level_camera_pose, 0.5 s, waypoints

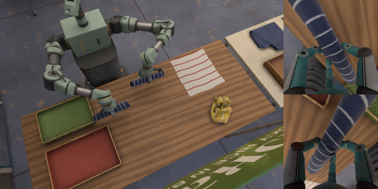R -201 1067 319, 0 100 0, -41 0 91, 47, tips 0 -38 148, 21 19 145, -20 20 145. L 41 1067 562, 1 100 -3, 41 -3 -91, 45, tips 0 39 148, 19 -18 145, -19 -18 144. Base. Camera 1203, 0 93 37, 100 -1 0
R450767330500600500459500591047t500500500i500500500m500500500 L510767390501600497541497409045t500500500i500500500m500500500 B500500500

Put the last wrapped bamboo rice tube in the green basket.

R450766330500600500459500591033t500521494i493488495m507488495 L510767391502600497541496409031t500480494i492511496m508512495 B497481500
